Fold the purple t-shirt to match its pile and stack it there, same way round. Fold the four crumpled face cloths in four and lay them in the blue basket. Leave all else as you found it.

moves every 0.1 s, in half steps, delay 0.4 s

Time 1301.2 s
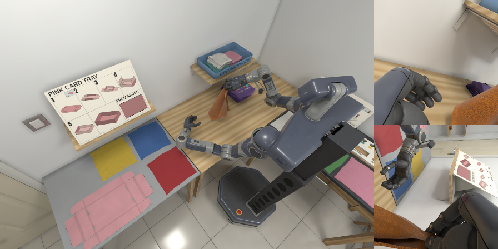C555 R567710472446567552426493433000t516541625i522553626m503550625r487546621l472549609e655737474 L523766448582531549550504414036t515478625i521428625m504428625r488427621l473425609e568761382

hold
hold
hold
hold
hold
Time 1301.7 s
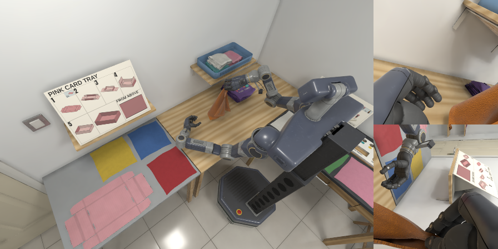C555 R567710472447567552426493433000t516541625i522553626m503550625r487546621l472549609e655737474 L523766447581531549550503414036t515478625i521428625m504428625r488427621l473425609e568761382

hold
hold
hold
hold
hold
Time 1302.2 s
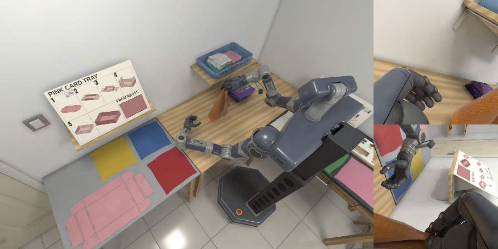C555 R567710472447567552426493433000t516541625i522553626m503550625r487546621l472549609e655737474 L523766447581531549551503414036t515478625i521428625m504428625r488427621l473425609e568761382

hold
hold
hold
hold
hold
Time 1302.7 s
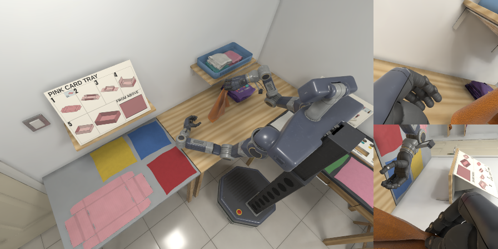C555 R567710472447567552426493433000t516541625i522553626m503550625r487546621l472549609e655737474 L523766447581531549551503414036t515478625i521428625m504428625r488427621l473425609e568761382

hold
hold
hold
hold
hold
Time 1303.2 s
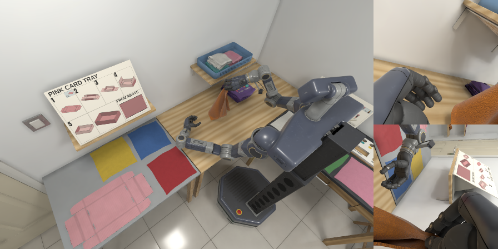C555 R567710472447567552426493433000t516541625i522553626m503550625r487546621l472549609e655737474 L523766447581531549551503414036t515478625i521428625m504428625r488427621l473425609e568761382

hold
hold
hold
hold
hold
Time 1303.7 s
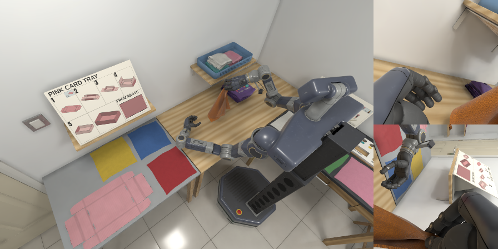C555 R567710472447567552426493433000t516541625i522553626m503550625r487546621l472549609e655737474 L523766447581531549551503414036t515478625i521428625m504428625r488427621l473425609e568761382

hold
hold
hold
hold
hold
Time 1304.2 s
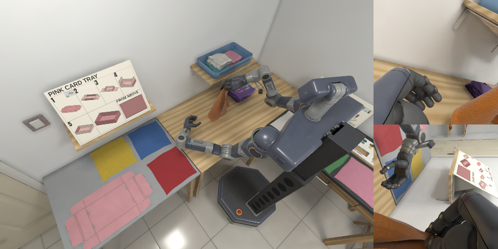C555 R567710472447567552426493433000t516541625i522553626m503550625r487546621l472549609e655737474 L523766447581531549551503414036t515478625i521428625m504428625r488427621l473425609e568761382

hold
hold
hold
hold
hold
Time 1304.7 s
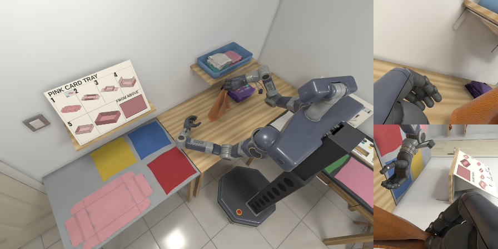C555 R567710472447567552426493433000t516541625i522553626m503550625r487546621l472549609e655737474 L523766447581531549551503414036t515478625i521428625m504428625r488427621l473425609e568761382

hold
hold
hold
hold
hold
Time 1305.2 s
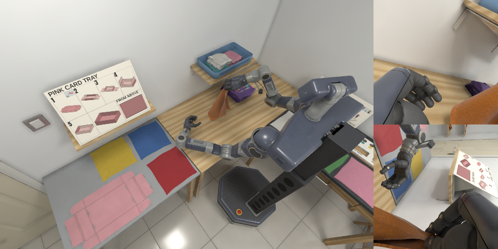C555 R567710472447567552426493433000t516541625i522553626m503550625r487546621l472549609e655737474 L523766447581531549551503414036t515478625i521428625m504428625r488427621l473425609e568761382

hold
hold
hold
hold
hold
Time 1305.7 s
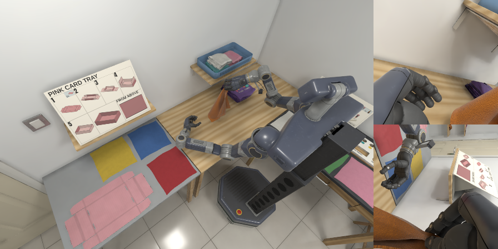C555 R567710472447567552426493433000t516541625i522553626m503550625r487546621l472549609e655737474 L523766447581531549551503414036t515478625i521428625m504428625r488427621l473425609e568761382

hold
L523500494500492500500i500501500m500501500r500501500l500501500
L544500490500486500500t500499500i500501500r500502500l500502500
L561498487501480501500t500495499i500502500
L569498487501476501500t500498500i500502500m500502500r500503500l500502500
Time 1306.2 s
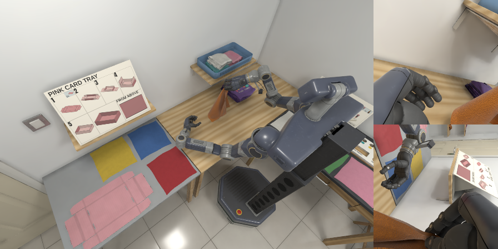C555 R567710472447567552426493433000t516541625i522553626m503550625r487546621l472549609e655737474 L523766447581531549551503414036t515478625i521428625m504428625r488427621l473425609e568761382

R504498499 L572498484501476499500t500495499i500503500r500502500l500502500
L569498484501476499500t499500500i500502500m500502500
L564500487500480500500t500496500i500502500
L552500490500484500500t500501500i499500500
L528498494501490499500i500499500
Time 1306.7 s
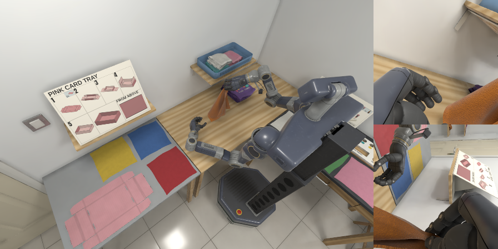C555 R568710472447567552426493433000t516541625i522553626m503550625r487546621l472549609e655737474 L537766445572532562564504423031t515476624i521430625m504429625r488429621l473427609e590769365

L508498497t500502500i500499500
hold
hold
L501500499
hold
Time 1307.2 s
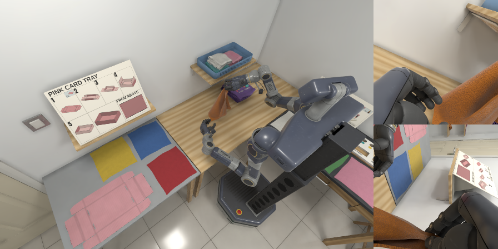C555 R568710472447567552426493433000t516541625i522553626m503550625r487546621l472549609e655737474 L549766443562531572575504434029t515475624i521431625m504431625r488430621l473428609e599768346

hold
hold
hold
hold
hold
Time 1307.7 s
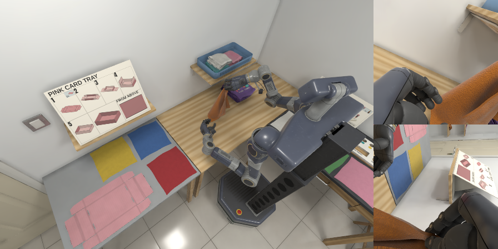C555 R568710472447567552426493433000t516541625i522553626m503550625r487546621l472549609e655737474 L549766443562531572575504434029t515475624i521431625m504431625r488430621l473428609e599768346

hold
hold
hold
hold
hold
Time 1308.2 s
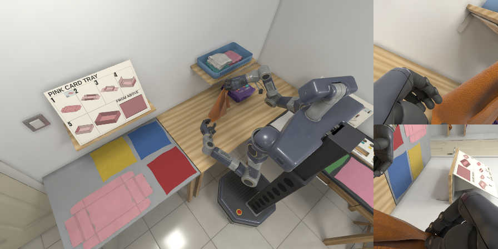C555 R568710472447567552426493433000t516541625i522553626m503550625r487546621l472549609e655737474 L549766443562531572575503434029t515475624i521431625m504431625r488430621l473428609e599768346

hold
hold
hold
hold
hold
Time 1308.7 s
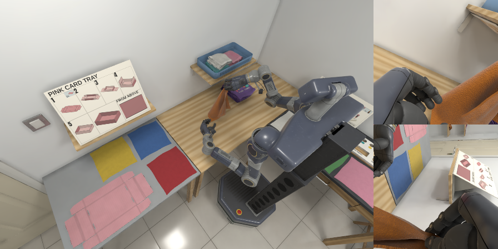C555 R568710472447567552426493433000t516541625i522553626m503550625r487546621l472549609e655737474 L549766443562531572575503434029t515475624i521431625m504431625r488430621l473428609e599768346

hold
hold
hold
hold
hold
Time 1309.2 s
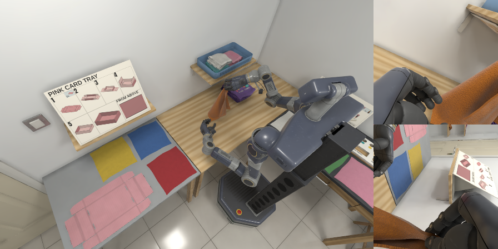C555 R568710472447567552426493433000t516541625i522553626m503550625r487546621l472549609e655737474 L549766443562531572575503434029t515475624i521431625m504431625r488430621l473428609e599768346

hold
hold
hold
hold
hold
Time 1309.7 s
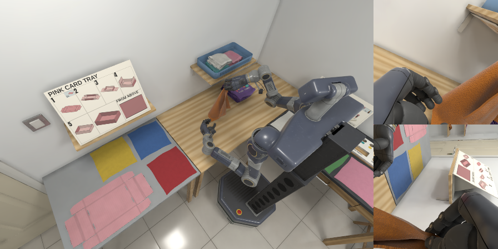C555 R568710472447567552426493433000t516541625i522553626m503550625r487546621l472549609e655737474 L549766443562531572575503434029t515475624i521431625m504431625r488430621l473428609e599768346

hold
hold
hold
hold
hold
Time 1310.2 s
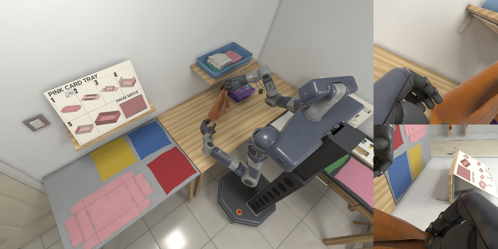C555 R568710472447567552426493433000t516541625i522553626m503550625r487546621l472549609e655737474 L549766443562531572575503434029t515475624i521431625m504431625r488430621l473428609e599768346

hold
hold
hold
hold
hold
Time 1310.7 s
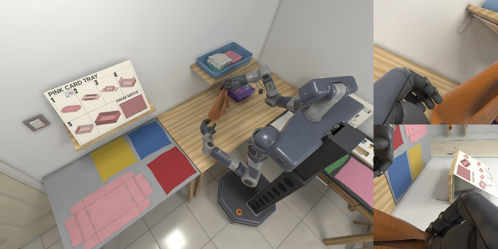C555 R568710472447567552426493433000t516541625i522553626m503550625r487546621l472549609e655737474 L549766443562531572575503434029t515475624i521431625m504431625r488430621l473428609e599768346

hold
hold
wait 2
L514498511
L528496523500502500500
L538496533
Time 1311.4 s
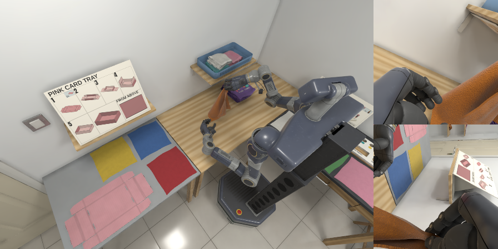C555 R568710472447567552426493433000t516541625i522553626m503550625r487546621l472549609e655737474 L549766443562531572575503434029t515475624i521431625m504431625r488430621l473428609e599768346

L544496538500502500500
L547494541500504500500
L545494540
L538496535
L531498525501502501500
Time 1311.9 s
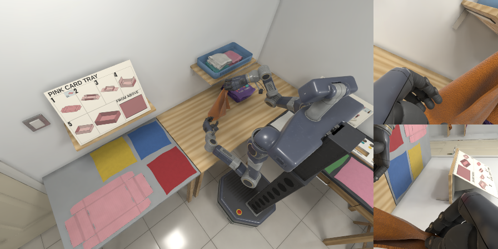C555 R568710472447567552426493433000t516541625i522553626m503550625r487546621l472549609e655737474 L556766450563531571574503433029t515475624i521431625m504431625r488430621l473428609e599768344

L520498514
L507498504500500500500
hold
hold
L503498500t500498500i500502500m500502500r500503500l500503500
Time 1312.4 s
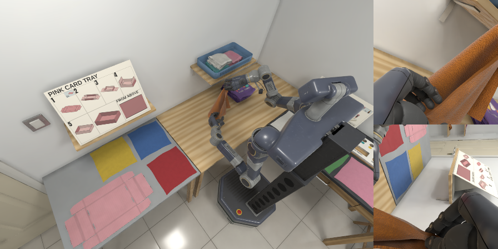C555 R568710472447567552426493433000t516541625i522553626m503550625r487546621l472549609e655737474 L565765458565531570572504431029t515475624i521431625m504431625r488430621l473428609e597768344

L504496501t500497500m500501500r500506500l500506500
L506496503t500498500i500503500m500503500r500502500l500503500
L504496501t499500500i500501500m500501500r500503500l500503500
Lt500494499i500504499m500502499
Lt500498500i500503500m500503500
Lt501497500i500502500m500501500
